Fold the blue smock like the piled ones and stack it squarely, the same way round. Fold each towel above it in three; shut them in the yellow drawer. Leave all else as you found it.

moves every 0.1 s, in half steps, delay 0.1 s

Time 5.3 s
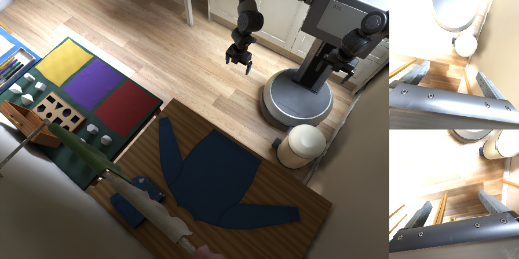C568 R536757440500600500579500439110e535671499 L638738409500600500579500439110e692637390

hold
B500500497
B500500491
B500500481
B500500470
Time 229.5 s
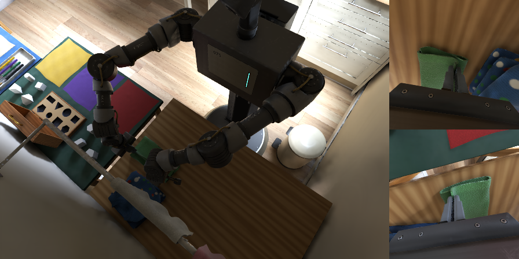C568 R400782337517599498561491579003e396682392 L442782306494599515439509421005e503689309

hold
R496512500500500502500 L500512496498500502500
R494520497498500504500 L499520494
R496520500 L501518494
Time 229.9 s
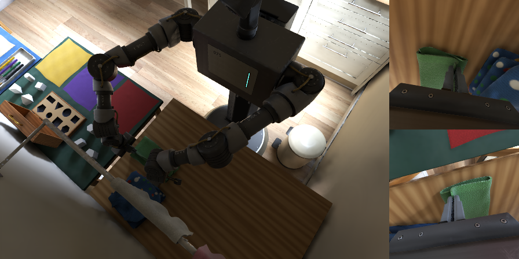C568 R400782337516599498561492579003e396682392 L442782306494599515439508421005e503689309

L500510496498500500500
hold
hold
hold
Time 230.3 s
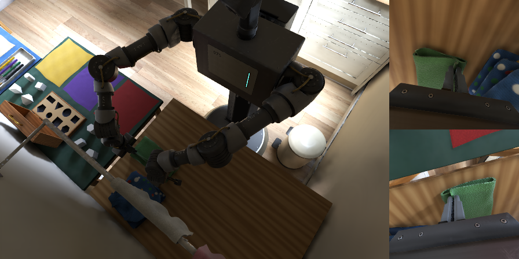C568 R400784337516599496561493579003e396684392 L441784305493599514439507421005e503691309

R496500498500500502519 L501500494496500501517
R493500493498500504500 L497498490494500503500
R491500493495500505500 L496498487494500503500
R491500491493500507500 L493498489493500505500
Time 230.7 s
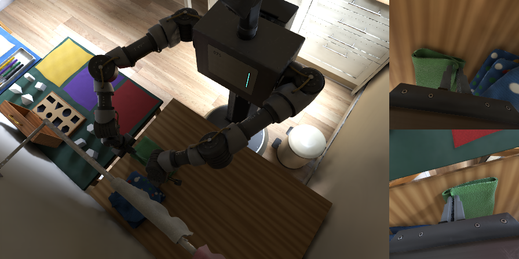C568 R399784336514599495561495579003e396684392 L441784304492599512439504421020e504691309

R491498489491500507500 L491498489491500507500
R490494485489500509500 L488496484489500509500
R488494484489500509500 L488494484489500509500
R488490484487500510500 L488490484489500509500
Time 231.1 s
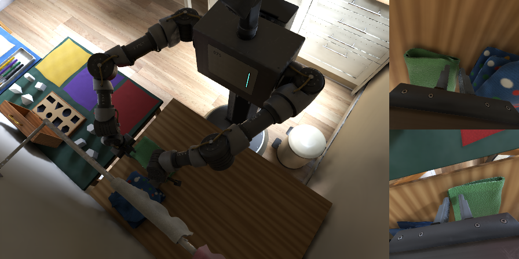C568 R397784334510599490561502579022e395683394 L439784302488599507439498421022e505690307

R492476487484500512500 L491476489484500512500
R495460491482500512500e484470534 L495462493482500514500e522456468
R500450500481500510500 L500450500486500516500
R507450509481498506500 L505450507492502517500
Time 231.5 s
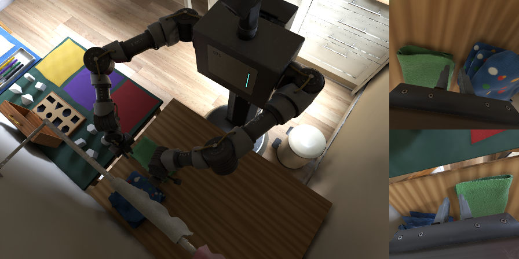C568 R395779331502598480560515578022e393680399 L437779299480598496440485422022e508685302

R509450511482498502500 L509448509494502517500
R507454507484498500500 L507454509496502516500
R503470504490498501500 L505470507
L501490504500500504500
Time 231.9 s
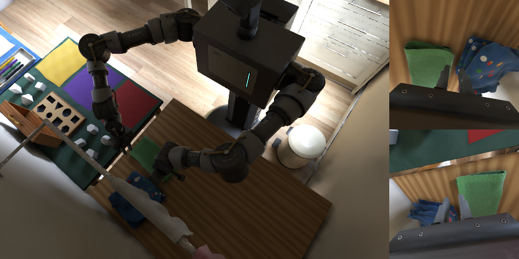C568 R397769333500594467559527576022e388675410 L439768301467594491441473424022e515677294

L500498500
hold
hold
hold
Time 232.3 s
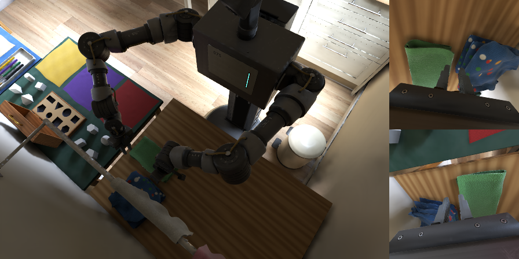C568 R397768333500594466558528576022e388675411 L439768301467594491442472424022e516676293

R503488506493496509518 L502490496489508507518
R503478510486490518500 L501480490480516514500
R504470513481486524500 L502470486476520517500
R504470513479486524500 L501470488476520517500
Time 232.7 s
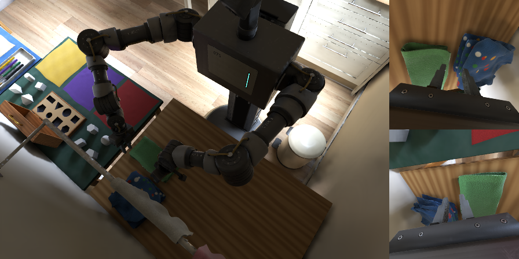C568 R397765334494591460552537577032e387674414 L439765300461591486439462431040e517674292

R504470513479488522500 L501470488473520519500
R502472512481488522500e492494545 L501472488473522519500
R503472510481488524500 L501472488476520517500e520478486
R505470511481486524500 L501470488476520517500
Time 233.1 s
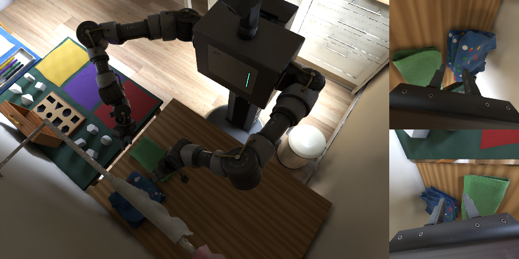C568 R398759337484583447538555574040e385673424 L439759298447582477435443449040e522670288

R506470513481486524500 L501468490473520519500
R507470511479486524500 L501468490473520519500
R507470511479486524500 L501468490473520519500
R505470511479486524500 L501470490476522517500
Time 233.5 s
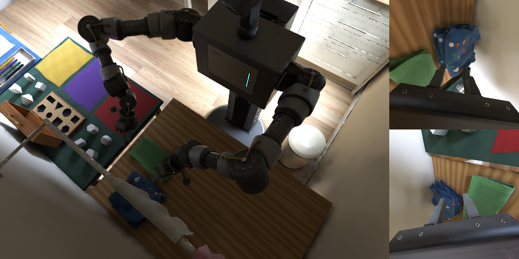C568 R399753339477571434521570568040e384675433 L439753295434569471438428469040e527667285

R507470511481488522500 L501472492476522517500
R506470513481488522500 L501470492475520519500e542518471
R508468513479486524500 L501468492473520519500e549534466
R506468513479486524500 L503468490475520519500e555540465
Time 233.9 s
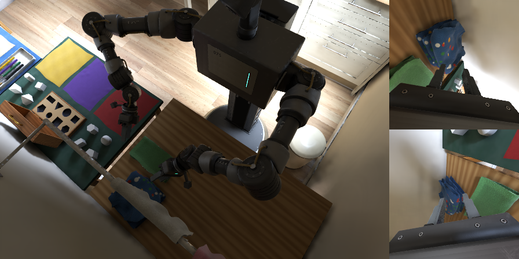C568 R400747341473558423503580559040e383681444 L440747294422555471445417492040e533667281

R507468511479486524500 L503468492475520519500e550540470
R507468511481488524500 L503470492473520519500e552544470
R505468505480488528500 L500470488473520521500e554564474
R504470499482490532500 L498470482473516525500e553580478
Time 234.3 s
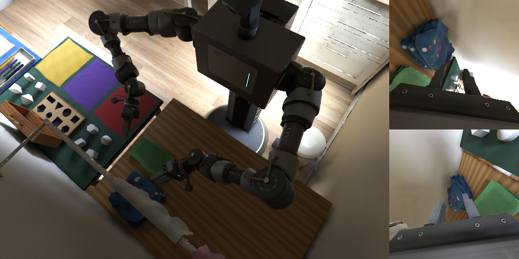C568 R401741344472544415486586549040e385688455 L440741292413542473454412511040e544675275

R503472492482492534500 L499472478472514527500e548578486
R503472492481492536500 L501472478472514527500e535562492
R503474492483492536500 L500472482472516529500e535566496
R503472494483492536500 L500470482472516529500e528562500
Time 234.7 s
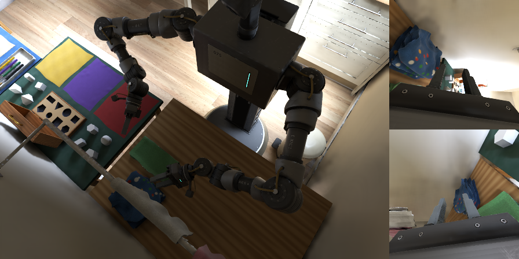C568 R402735343469525408461585536040e386697457 L440735288405519477474410535040e553689271

R503470492481494536500 L500470482472514529500
R505470493481494536500 L502470482472514527500
R505472495484494534500 L500472484472514527500
R504472497484492534500 L502474484472514527500
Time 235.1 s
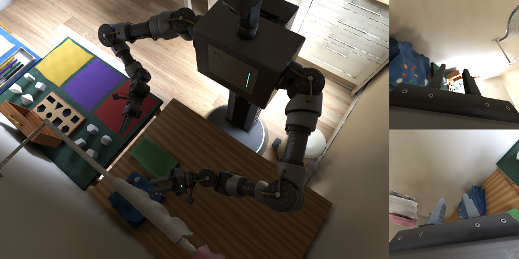C568 R403729342470506405439576524040e388704455 L440729284401497486495416554040e558698271

R506472497483492536500e501512490 L502474484472514527500
R507472495483492536500 L504472484472514527500
R507472495484494534500 L502472484472514527500
R507472495482492534500 L504474484472514527500
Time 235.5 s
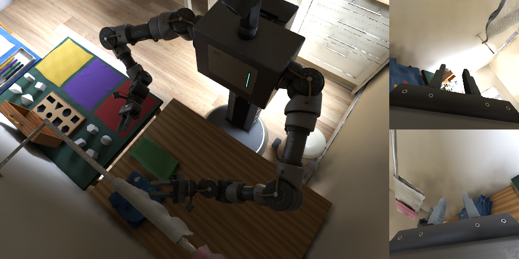C568 R404724341475491404423563514040e388707454 L441724281402480496513427567040e558703272

R506474497484492534500 L504474486474514527500e492532513
R506476497484494532500 L506476487475514525500e488536515
R506484499489496521500 L503484490484508516500
hold
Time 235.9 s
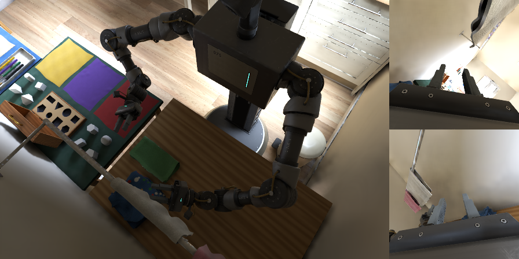C568 R405718340484473405409542503040e389709453 L442718278409462513533446578040e556709275

hold
L502500500500500500500
L500500500
hold
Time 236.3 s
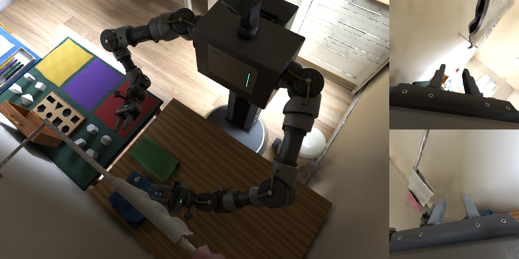C568 R405718340485472405409541502040e389709453 L442718278409461514534448578040e555711275

L500500500 B500500504
B500500516
B500500534
R502498496 L504500497 B500500552
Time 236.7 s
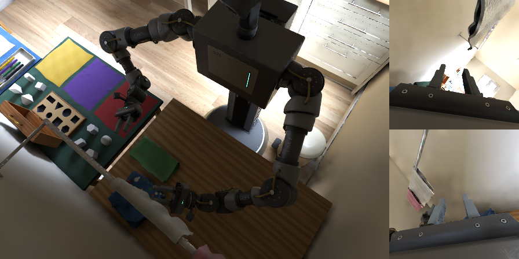C568 R407718337488472405409541500040e388709451 L445718276409461511532448579040e557711276

R505498493 L507500495 B500500564
B500500570
B500500569
R500500502 L500498502 B500500565
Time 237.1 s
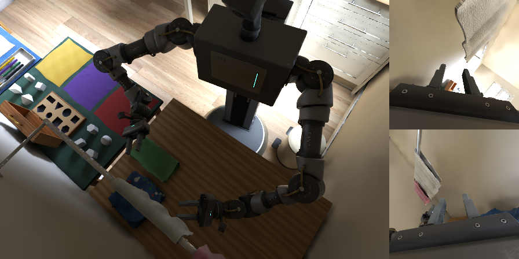C568 R423718314505472404410541483040e384709424 L472718260408461495518447583040e580710280

B500500555
R500500502 B500500540
L498500502 B500500522
R496500503 L496500503
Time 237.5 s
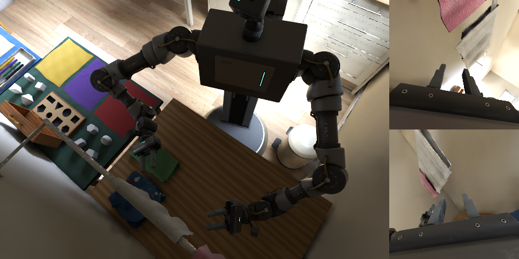C568 R439718298519472406413541471040e385709399 L495718252410461482506447585040e601710288

R493500505 L492500503
hold
L500500500
hold
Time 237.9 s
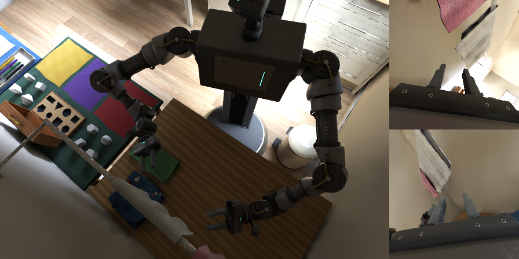C568 R439718298519472406414541470040e385709398 L494718252410461482505448585040e602711289

hold
hold
R498496498 L498496500
R498478482496500503500 L493482493496500503500
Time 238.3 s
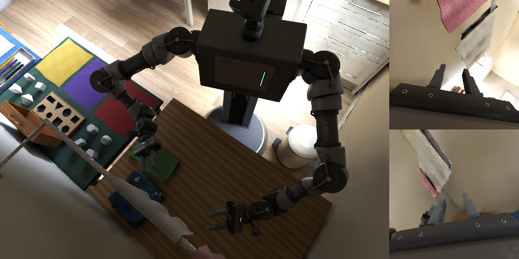C568 R439718298519472406414541470040e385709398 L495718252410461481505448585040e602711289

R499458464491500509500 L490468487489500509500
R500446452487500510500 L486460484487502510500
R498444449487500510500 L484458484487502510500
R498444451487502510500 L484456484489500511500
